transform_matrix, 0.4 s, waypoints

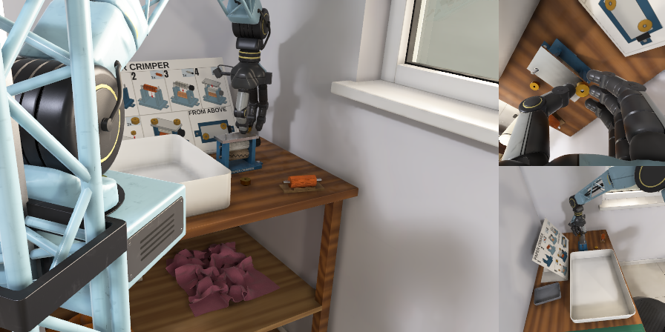R 893 60 122, 0 0 -100, 100 2 0, 23, tips 0 -23 176, 30 17 177, 0 23 179, -30 18 177. Camera -387 -409 522, 88 31 -36, 35 -94 4
matrix: -0.025 1.000 -0.004 0.893 1.000 0.025 -0.005 0.060 -0.005 -0.004 -1.000 0.122; gripper: 0.023; thumb: 0.000 -0.023 0.176; index: 0.030 0.017 0.177; middle: 0.000 0.023 0.179; ring: -0.030 0.018 0.177

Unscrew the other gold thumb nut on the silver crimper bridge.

matrix: -0.728 0.686 -0.005 0.894 0.686 0.728 -0.005 0.059 0.001 -0.007 -1.000 0.123; gripper: 0.008; thumb: 0.000 -0.015 0.173; index: 0.030 0.016 0.177; middle: 0.000 0.014 0.177; ring: -0.030 0.017 0.177
